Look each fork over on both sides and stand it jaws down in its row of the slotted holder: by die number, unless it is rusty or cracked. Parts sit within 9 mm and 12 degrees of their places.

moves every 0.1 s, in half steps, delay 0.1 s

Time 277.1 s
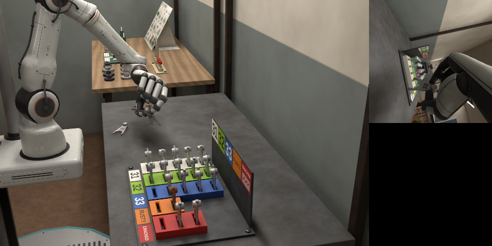C523 R464634597479563425568455443007t525545654i526584656m509564589r485561580l469559573e392536615

R490484451518552480500
R491484453517552482500
R493484455517554482500
R493486455515554483500
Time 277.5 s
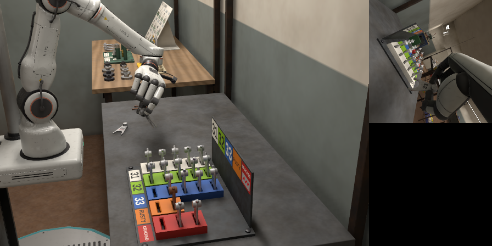C523 R461631588464577447533458416007t525545654i526584656m509564589r485561580l469559573e393535610

R493486455513554485500
R493488455513554485500
R495488456513554485500
R495490456513554485500
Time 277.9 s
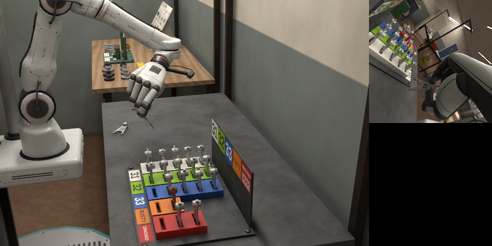C523 R460630580457587474491467406007t525545654i526584656m509564589r485561580l469559573e396535605

R497490456514554487500
R497490454514556487500
R497492454514554489500
R499492453514554489500
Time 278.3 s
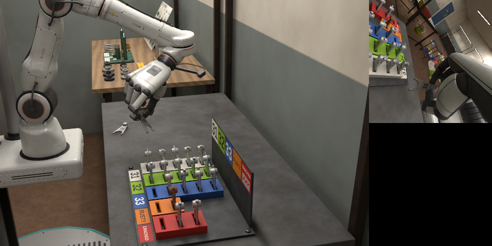C523 R459628572462592501450480416007t525545654i526584656m509564589r485561580l469559573e399536600

R498492451514554489500
R498494449514552489500
R498494447514554489500
R499494445514554489500
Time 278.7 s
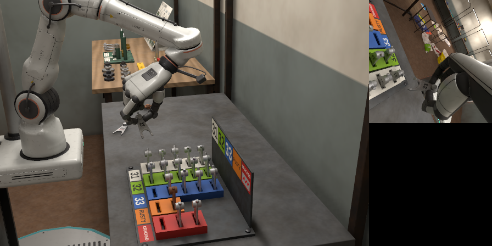C523 R460627562475594525419494442007t525545654i526584656m509564589r485561580l469559573e403537592

R497496444514554487500
R495498442516552487500
R495498442518552486500
R494500440518554486500
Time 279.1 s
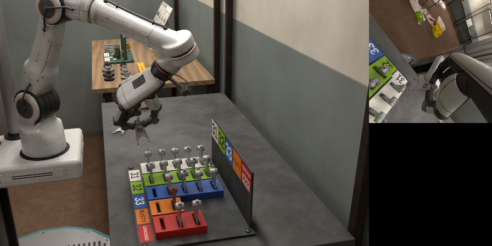C523 R460627551498591542402507479007t525545654i526584656m509564589r485561580l469559573e404539583

R492502440518552486500
R493506442520552486500
R493510446520552486500
R495514452520552488500
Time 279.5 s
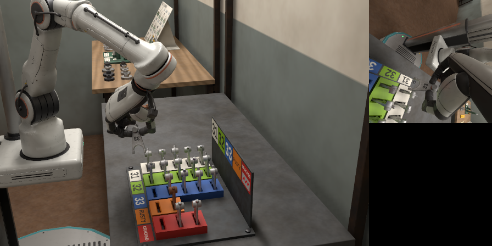C523 R461628539526583550404517521007t525545654i526584656m509564589r485561580l469559573e402541572

R499516455522552487500
R506518458522552485500
R509520462522550485500
R515520464524550487500
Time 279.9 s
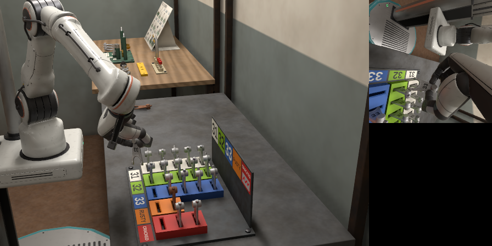C523 R463631529552571548422518559007t525545654i526584656m509564589r485561580l469559573e399544562

R522522465526552489500
R527522464527550491500
R529520464527550491500t502510497i502489495r500501499
R531520461529548492500
